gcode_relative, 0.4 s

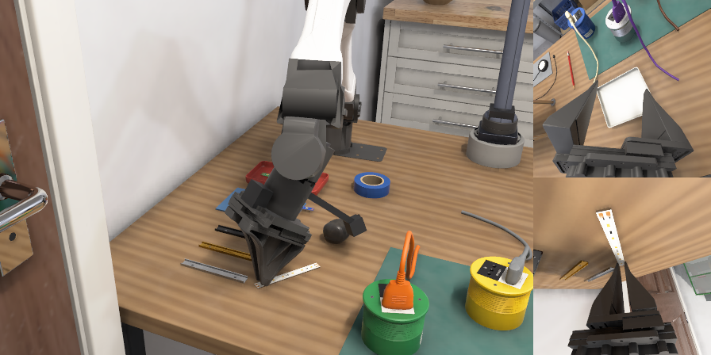R 523 -284 794, 44 -36 -82, 63 77 0, 9. L 296 299 905, 73 -10 -67, -53 -70 -48, 75. Camera 1135 -68 1282, -84 -29 -46, -33 94 0

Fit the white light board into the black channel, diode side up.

T1 G91 G1 X-12.0 Y-14.1 Z39.4 A0.5 B-1.3 C-6.0 S5.2
